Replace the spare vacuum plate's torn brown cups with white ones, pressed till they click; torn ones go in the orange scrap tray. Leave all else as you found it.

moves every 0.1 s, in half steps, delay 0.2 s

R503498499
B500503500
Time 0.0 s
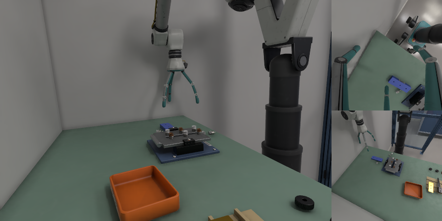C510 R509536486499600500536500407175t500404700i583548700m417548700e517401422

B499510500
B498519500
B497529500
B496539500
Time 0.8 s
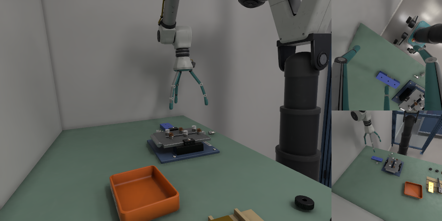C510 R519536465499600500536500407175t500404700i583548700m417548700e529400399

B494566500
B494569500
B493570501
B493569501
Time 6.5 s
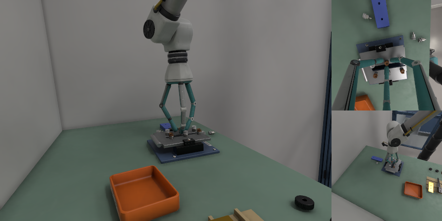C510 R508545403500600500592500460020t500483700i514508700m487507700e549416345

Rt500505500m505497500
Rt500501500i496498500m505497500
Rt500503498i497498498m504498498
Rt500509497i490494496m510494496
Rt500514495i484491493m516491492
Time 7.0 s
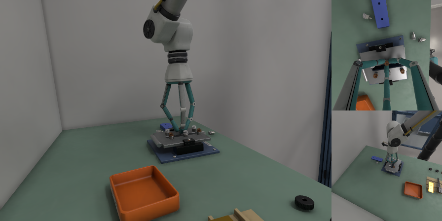C510 R508545403500600500592500460009t500489699i510506699m491505700e549416345

Rt500515495i483490493m518490492
R504498498
R509498496m517490492
R518496494
R521496492
R521498492
R519500493i484492493m516492493
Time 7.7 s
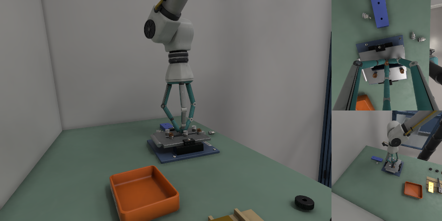C510 R508545403499600500592501460009t500488699i510504699m492504699e549415344

Ri484494494m515494494
R509500496
R500500500
R497498501
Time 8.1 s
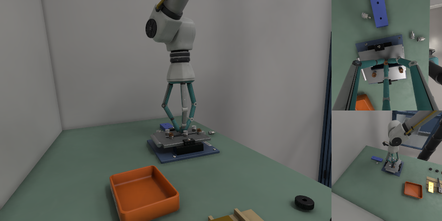C510 R509545403499600501592501460009t500486700i510503699m492502699e550415344

R496494502
R497486501i485491493m516492493
R500478500
R501466498i484489493m516490493
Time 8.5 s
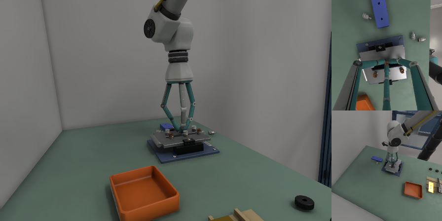C510 R508544403500600500592500460008t500489699i510506699m492505699e549416344

R503460499
R503468499
R503482499
hold
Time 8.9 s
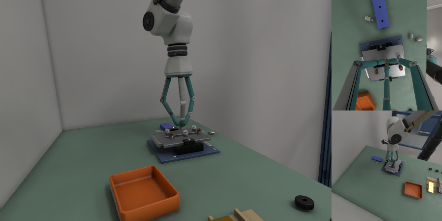C510 R508539403500600500592500460008t500489699i510506699m492505699e550413343

hold
hold
R498480487500484500500
R491464469500468500500
R476456432500454500500
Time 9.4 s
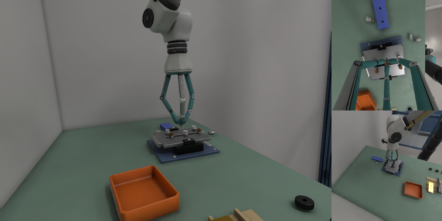C510 R508538403500600500592500460008t500489699i510506699m492505699e550412343

R465462399500448500500e532484459
R455476374500446500500i483489492
R449488365500448500500
R448498363499452502500
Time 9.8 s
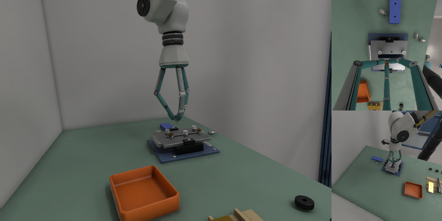C510 R503532391500600500599500487008t500489699i510506699m492505699e556409336

R448508363499454502500e520534470
R450520364499456502500e511540481
R451530365500454500500e504550490
R453544370500450500500
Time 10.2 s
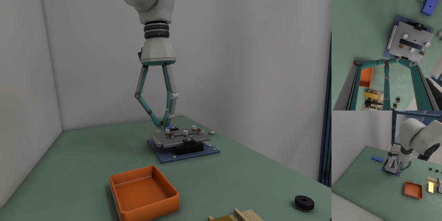C510 R492533368500600500599500516008t500489699i510506699m492505699e560414329

R456554380499448502500
R468560410499450502500
R481558444499458502500
R491550473499472502500
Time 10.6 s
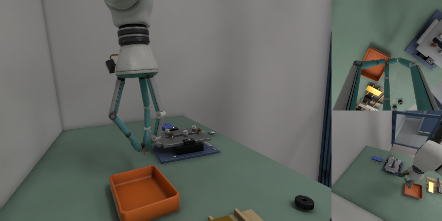C510 R483541346501600501589499545008t500489699i510506699m492505699e560426329

R497542489498484503500e486530519
R502526497e490520513
Re493512507
hold
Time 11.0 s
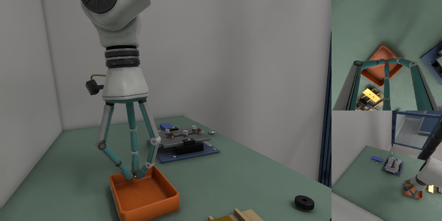C510 R481550341500600501581499559008t500489699i510506699m492505699e558432331

hold
hold
R503496499500500500500t500510497i487491494m512492495
Rt500503499i496497498m504497498
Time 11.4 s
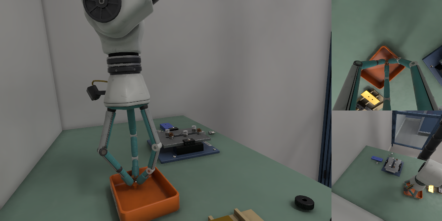C510 R480551341500600500580500559008t500489699i510506699m492505699e559433331

Rt500499500i501500500m499500500
Rt500499500i501501500m499501500
Rt500498500i501501500m499501500
Rt500498500i502501500m498501500
Rt500496500i504502500m495503500
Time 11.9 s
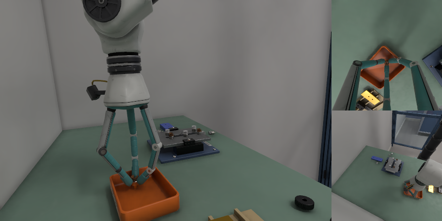C510 R480551341500600500580500559012t500487700i512507700m490506700e559433331

Ri503502500
hold
hold
R503494499t500498500i502501500m498501500
